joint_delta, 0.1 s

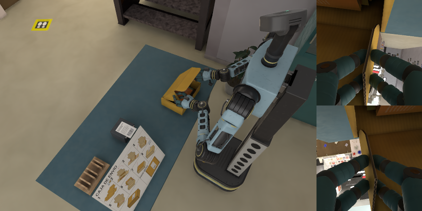R joints 0 42 -56 118 -45 -51 0, 448 -118 935, 92 14 -38, -10 99 14, 0, tips 19 -6 131, 19 8 131, -19 8 131, -19 -6 130. L joints 5 43 -61 118 -45 -54 3, 448 111 936, 91 -15 -38, 10 98 -14, 0, tips 19 7 131, 19 -7 131, -19 -8 131, -19 6 130. Torso joints 816. Base. Camera 58 837 2121, 32 -43 -84, -83 -55 -4

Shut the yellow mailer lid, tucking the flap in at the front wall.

R463475490425290527641500t500509496i500488494m500487494r500509496 L463473485422296517630500t500493498i500513494m500514493r500489495
